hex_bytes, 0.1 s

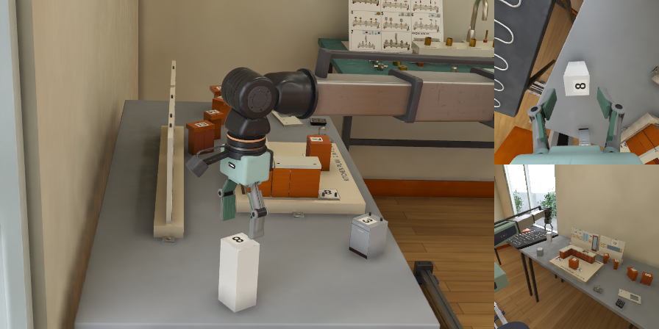R 20 588 1220, 0 100 0, -59 0 81, 70. Camera 717, 2 37 93, 100 -5 0

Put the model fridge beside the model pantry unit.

7FD7FD88180080080044A
